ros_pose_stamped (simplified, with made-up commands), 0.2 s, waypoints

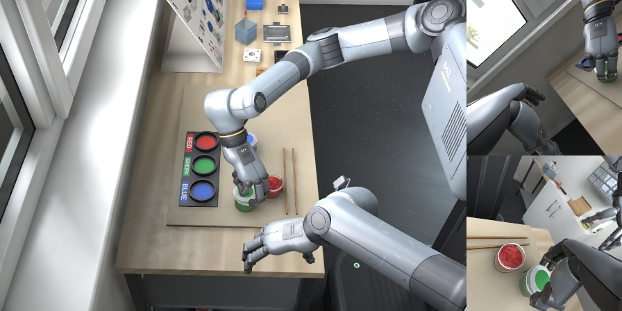R 524 -6 828, 12 3 -99, -60 80 -5, 52, tips 16 7 124, 26 76 125, 6 77 124, -13 42 57. L 470 219 912, 1 0 -100, -100 9 -1, 96, tips 17 13 122, 29 -106 123, 6 -107 125, -18 -107 121. Camera 565 736 1818, -1 -65 -76, -100 1 0
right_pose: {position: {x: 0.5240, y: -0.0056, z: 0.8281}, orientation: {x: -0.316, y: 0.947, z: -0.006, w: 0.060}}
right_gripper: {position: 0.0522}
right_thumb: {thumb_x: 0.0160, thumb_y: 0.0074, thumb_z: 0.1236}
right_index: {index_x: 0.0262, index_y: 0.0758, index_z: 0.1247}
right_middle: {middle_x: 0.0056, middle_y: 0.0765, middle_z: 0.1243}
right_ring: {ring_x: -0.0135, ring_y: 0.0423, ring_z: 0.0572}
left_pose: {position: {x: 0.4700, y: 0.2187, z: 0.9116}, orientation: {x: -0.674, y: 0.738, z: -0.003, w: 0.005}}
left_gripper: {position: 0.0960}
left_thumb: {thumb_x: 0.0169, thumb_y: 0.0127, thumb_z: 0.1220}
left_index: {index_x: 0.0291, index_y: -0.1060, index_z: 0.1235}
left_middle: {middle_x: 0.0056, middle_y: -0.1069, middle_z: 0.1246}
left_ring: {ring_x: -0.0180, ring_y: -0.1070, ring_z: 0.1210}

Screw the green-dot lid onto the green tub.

right_pose: {position: {x: 0.5352, y: -0.0058, z: 0.8252}, orientation: {x: -0.317, y: 0.947, z: -0.005, w: 0.044}}
right_gripper: {position: 0.0370}
right_thumb: {thumb_x: 0.0179, thumb_y: 0.0337, thumb_z: 0.1205}
right_index: {index_x: 0.0251, index_y: 0.0644, index_z: 0.1231}
right_middle: {middle_x: 0.0056, middle_y: 0.0654, middle_z: 0.1212}
right_ring: {ring_x: -0.0133, ring_y: 0.0415, ring_z: 0.0578}
left_pose: {position: {x: 0.4701, y: 0.2183, z: 0.9121}, orientation: {x: -0.675, y: 0.738, z: -0.002, w: 0.004}}
